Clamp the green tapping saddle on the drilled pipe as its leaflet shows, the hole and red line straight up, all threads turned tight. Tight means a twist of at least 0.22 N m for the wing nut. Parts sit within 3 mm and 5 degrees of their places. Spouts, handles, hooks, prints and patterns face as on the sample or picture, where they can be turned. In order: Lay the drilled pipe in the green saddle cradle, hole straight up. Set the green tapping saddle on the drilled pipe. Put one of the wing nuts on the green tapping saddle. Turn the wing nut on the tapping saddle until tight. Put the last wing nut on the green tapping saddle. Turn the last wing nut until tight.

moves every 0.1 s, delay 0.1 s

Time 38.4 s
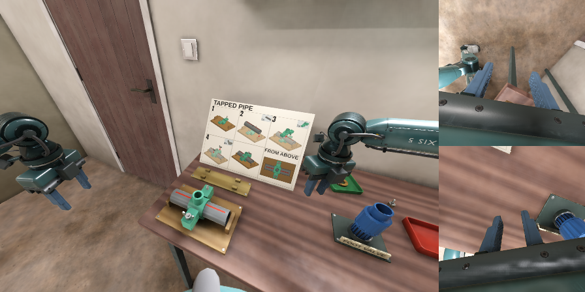C535 R571599327500600500599500510031e622531273 L398597320500600500509500600060e366545252

R552507506500517499500
R551507506500517500500
R552507506500518500500
R552507505500518499500
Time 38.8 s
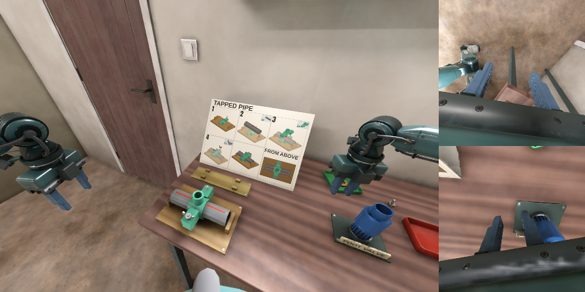C535 R593602330500600500599500484031e627537263 L398597320500600500509500600060e366545252

R552508505500518499500
R552508505500518499500
R552508506500518499500
R551509506501518499500
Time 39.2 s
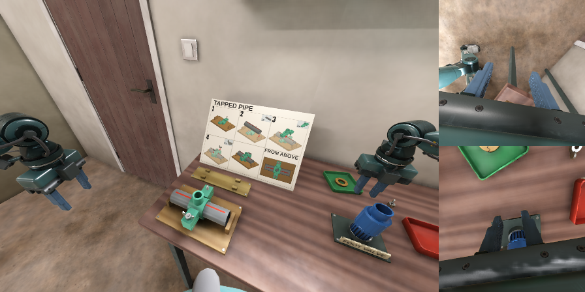C535 R619606332500600499589500455031e629541259 L398597320500600500509500600060e366545252

R551510506501518499500
R551510505500518499500
R549511505500517499500
R539512504500514499500
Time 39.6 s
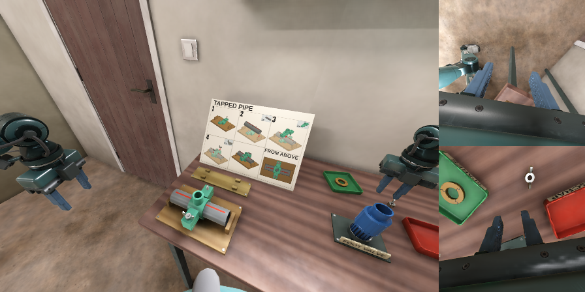C535 R638609334500600500576500435031e628541261 L398597320500600500509500600060e366545252

R528512503500510499500
R515507502501506499500
R505502501
R500500501500500500500
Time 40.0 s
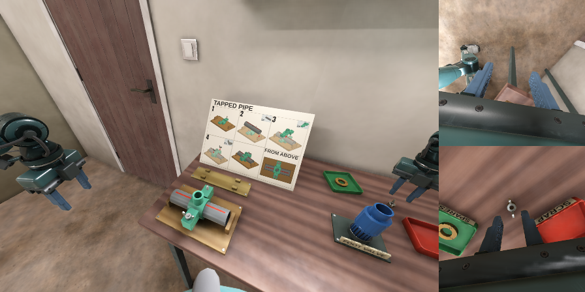C535 R651614335500600500564500423031e626542266 L398597320500600500509500600060e366545252

hold
hold
R499513500
R499525499500501500500
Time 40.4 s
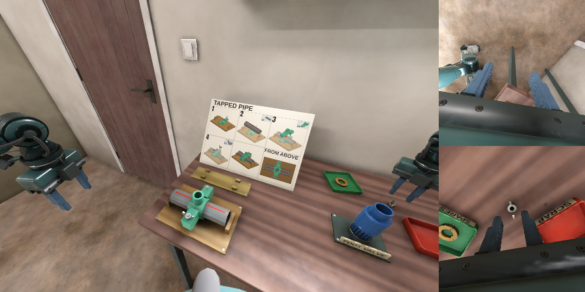C535 R651614336500600500564500423031e626543267 L398597320500600500509500600060e366545252

R500527499
R501521500
R500513500
R500508500
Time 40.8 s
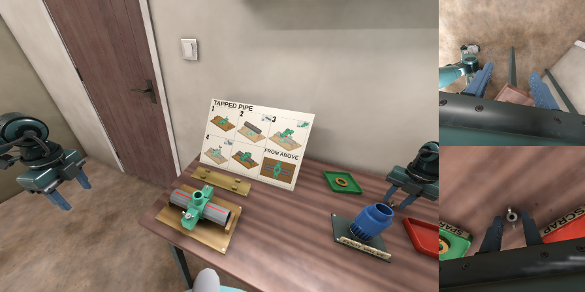C535 R651624336500600500563500423031e625546270 L398597320500600500509500600060e366545252

hold
R500501500
hold
R500500500500500500469
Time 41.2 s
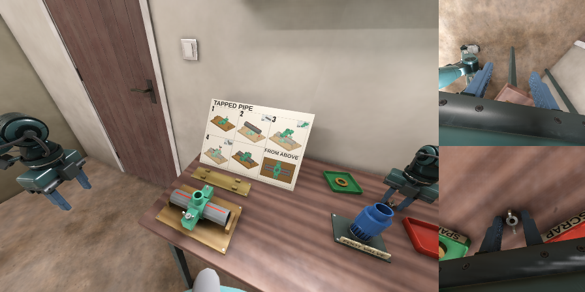C535 R651626336500600500564500423031e624546270 L398597320500600500509500600060e366545252

hold
hold
hold
hold
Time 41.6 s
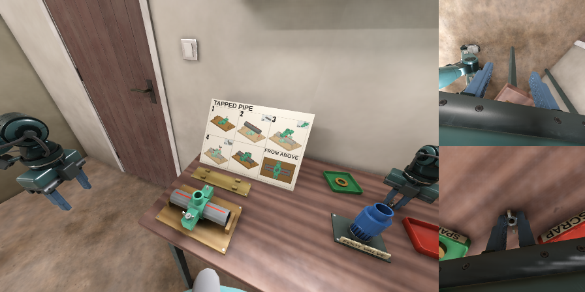C535 R651626336500600500564500423017e624546270 L398597320500600500509500600060e366545252

hold
R500494500
R500484500
R490478500500496500500
R473480501500488500500
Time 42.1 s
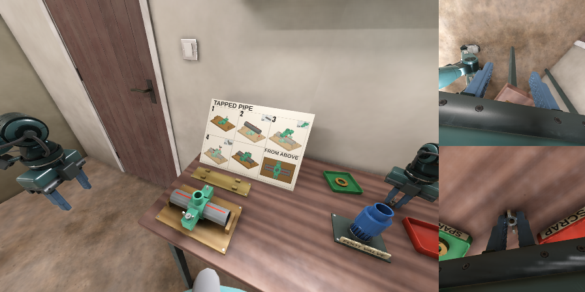C535 R651623336500600500564500423017e625545269 L398597320500600500509500600060e366545252

R460484501500482500500
R456488502500481501500e503492491 Le499500500
R454490502500481501500
R454492501500481501500
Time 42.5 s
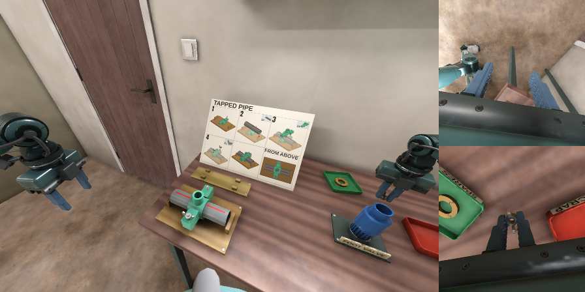C535 R634616336500600500581500442017e627542263 L398597320500600500509500600060e366545252

R455493501500481501500
R455493501500480501500
R454493501499480500500
R454494502500481500500
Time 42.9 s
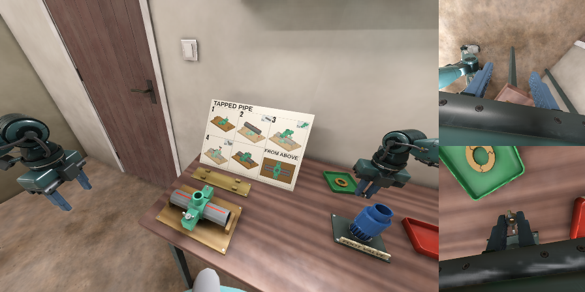C535 R614613336500600500595500468017e627541265 L398598320500600500509500600060e366545252

R453494502500481501500e494492512
R454494501500481501500
R454494501500480500500
R454495501499480500500
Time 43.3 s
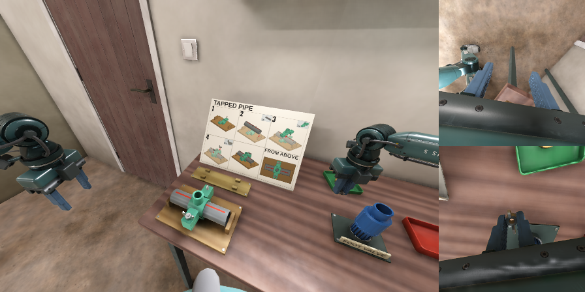C535 R594609337500600501600500497017e624538271 L398597320500600500509500600060e366545252

R454495501499481501500
R453494501500481501500
R454495501500481501500e484493523
R455495502500481501500e481490524
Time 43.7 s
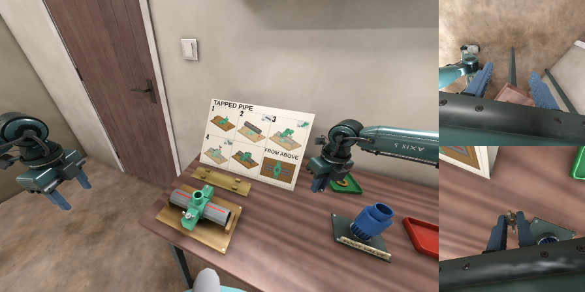C535 R577607337500600500598500522017e619536278 L398597320500600500509500600060e366545252

R454495502500480500500
R454495501500480500500
R454495501500481501500
R455496501500481501500
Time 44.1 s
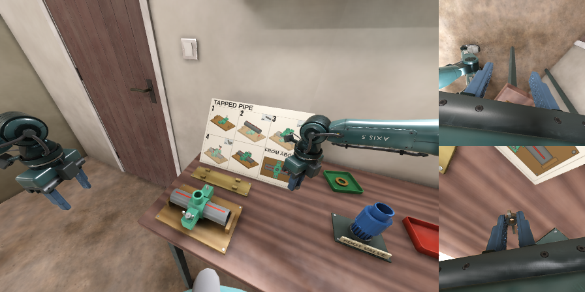C535 R557605338501600500587499550017e610532289 L398597320500600500509500600060e366545252

R455496502500481500500
R454496502500481500500
R453496502500481501500e466494522
R454496501500481501500e466496520
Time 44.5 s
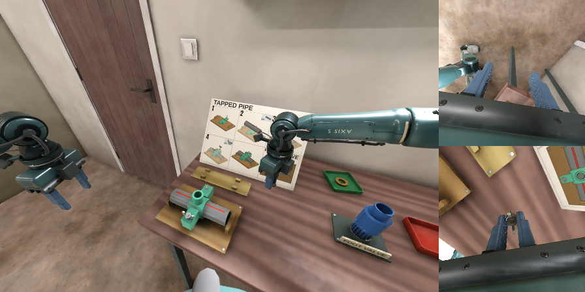C535 R537603338501600500569500572017e598531299 L398597320500600500509500600060e366545252

R454496501500480500500e466499518
R454497501500480500500e463501517
R454497502500481501500e463499514
R454497502500481501500e461502513
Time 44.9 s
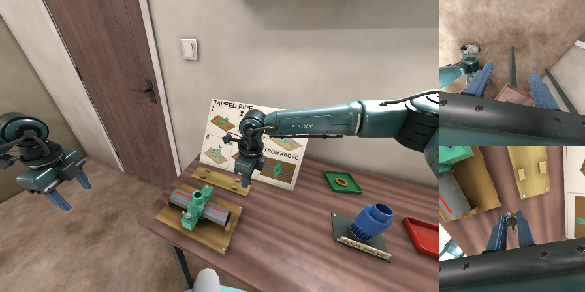C535 R514602339501600500542500591017e578530309 L398597320500600500509500600060e366545252

R454497502500481500500
R455498501501481500500
R458500501501482501500
R467502501500486501500
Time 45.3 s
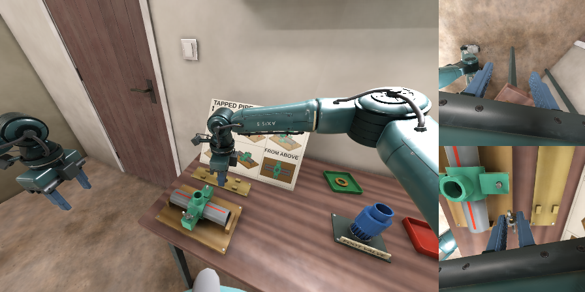C535 R497601339501600500518500598017e565532312 L398597320500600500509500600060e366545252

R479502501500491500500
hold
R498500500
hold
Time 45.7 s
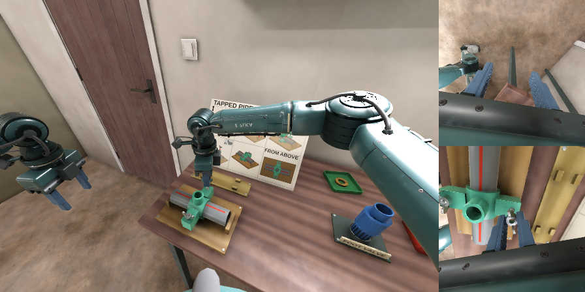C535 R487601339500600500503500600017e556533313 L398597320500600500509500600060e366545252

hold
R500505500500501501500
R500510500500501502500
R500512500
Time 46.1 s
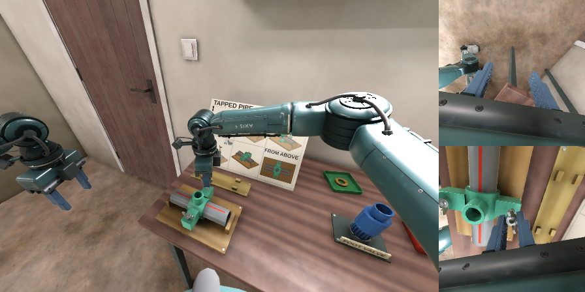C535 R487603339499600500504500600017e556534313 L398597320500600500509500600060e366545252

R500510500
R500509499
R500508500501503500500
R500507500500521500500
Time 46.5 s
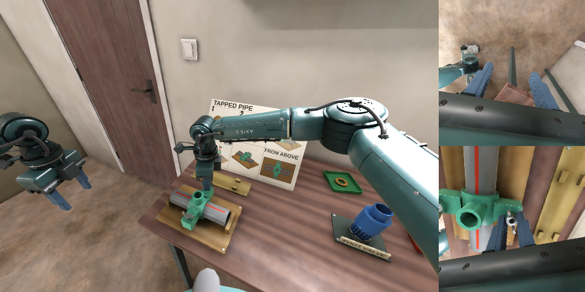C535 R487608340499600501506499600017e557537314 L398597320500600500509500600060e366545252

R500502500500537500500
R500501500500529500500
hold
R500501500500502500500
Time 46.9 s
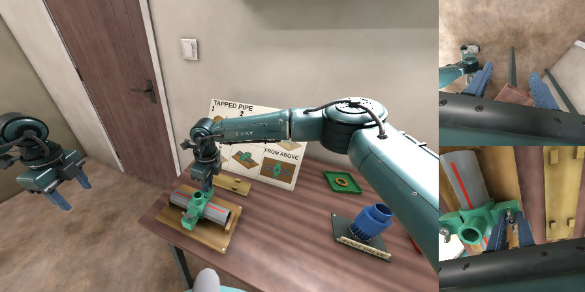C535 R487608339499600501541500591017e556536314 L398597320500600500509500600060e366545252

hold
R499501500500500500529
hold
hold
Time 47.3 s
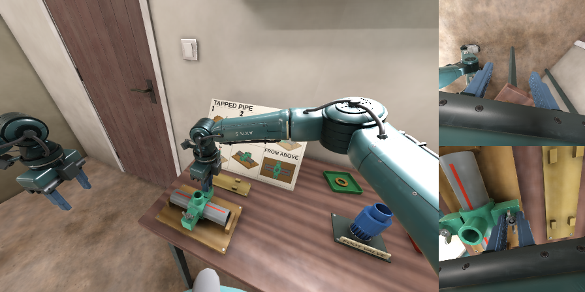C535 R487608339499600501541500591021e556536313 L398597320500600500509500600060e366545252

hold
hold
hold
R499500502
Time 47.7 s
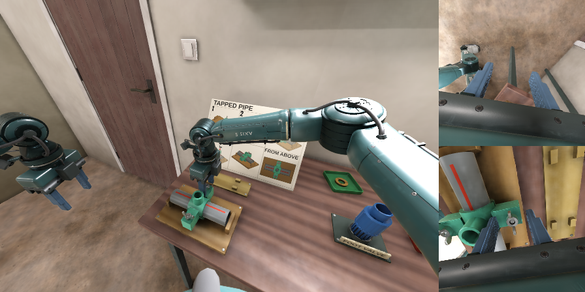C535 R487608339499600501541500591046e556536313 L398597320500600500509500600060e366545252

R494498512
R489496522499500499500
R494497525
R504499522500500499500
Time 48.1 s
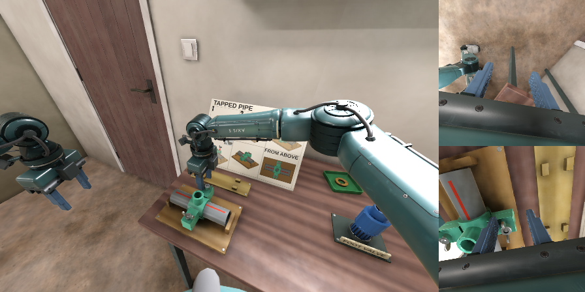C535 R484607346499600500541500591046e552537313 L398597320500600500509500600060e366545252

R517500515
R525500508
R527501496
R523500485e527490498
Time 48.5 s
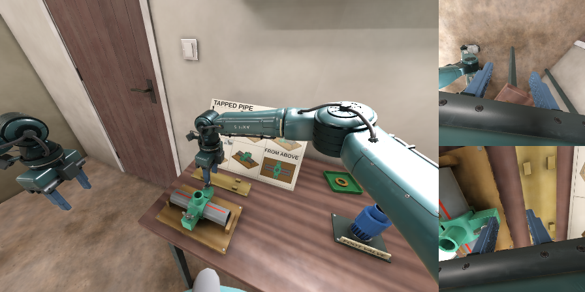C535 R491607350500600500541500591046e554538314 L398597320500600500509500600060e366545252

R513500478
R500500476
R487501482
R477500490
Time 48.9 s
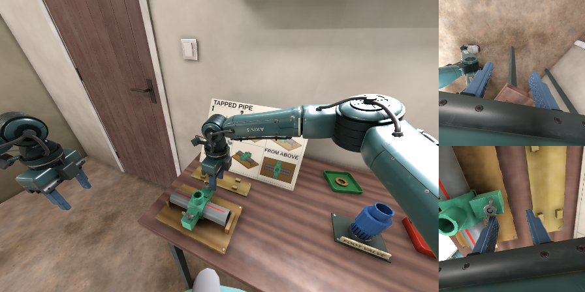C535 R495607342500600501542499591045e562535313 L398597320500600500509500600060e366545252

R473500502
R475500512
R484500520
R497500523
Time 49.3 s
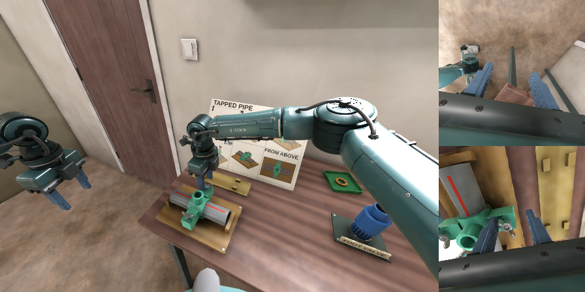C535 R485607344500600500541500591046e552536313 L398597320500600500509500600060e366545252

R511500520
R521500513
R526501501
R526500490
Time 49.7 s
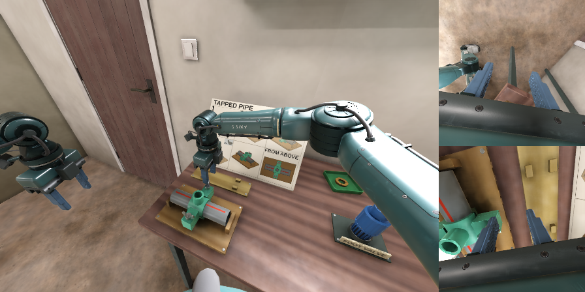C535 R491607350500600500541500591046e555537314 L398597320500600500509500600060e366545252

R519500481
R508500477
R493501479
R482501485
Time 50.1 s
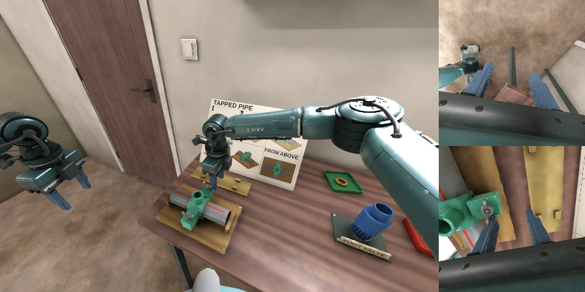C535 R495607343500600501542499591045e562536313 L398597320500600500509500600060e366545252

R474500496
R473500507
R479500517
R489500523
